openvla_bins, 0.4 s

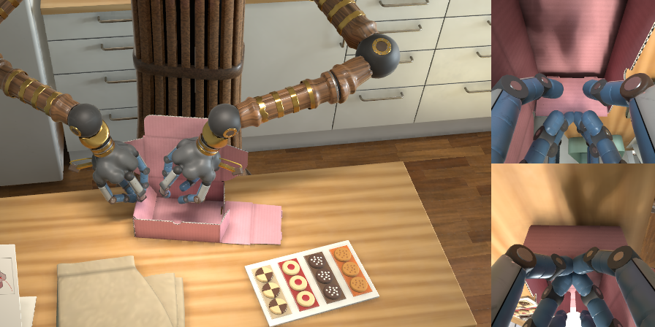R -293 86 1896, 33 67 66, 69 -65 31, 3, tips 0 -11 172, 12 -1 172, -3 12 174, -13 1 174. L -183 68 1873, -48 60 64, 60 76 -27, 40, tips 0 30 179, 30 0 179, 0 -30 179, -30 0 179. Base. Camera 2365, 5 -70 -71

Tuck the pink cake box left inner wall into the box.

129 128 129 128 138 121 0 128 128 128 128 128 128 128 128 128 128 128 128 124 135 133 128 128 128 53 128 128 128 128 128 128 128 128 128 128 128 128 128 128 128
